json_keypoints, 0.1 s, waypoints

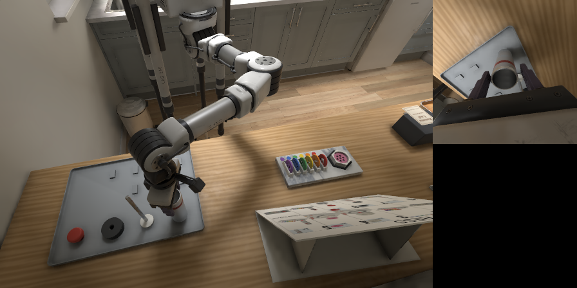R 719 -305 1006, 0 0 -100, 85 -53 0, 64. Base. Camera 979 -298 1533, -56 27 -78, 45 89 -1
{"arm": {"points": [719.4, -305.7, 1125.8, 683.6, -282.7, 1006.0, 754.9, -327.7, 1005.7]}, "base": [0.0, 0.0, 0.000]}

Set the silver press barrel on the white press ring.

{"arm": {"points": [719.2, -305.4, 1116.0, 685.9, -283.7, 996.0, 752.6, -326.7, 995.9]}, "base": [-0.4, 0.0, 0.000]}
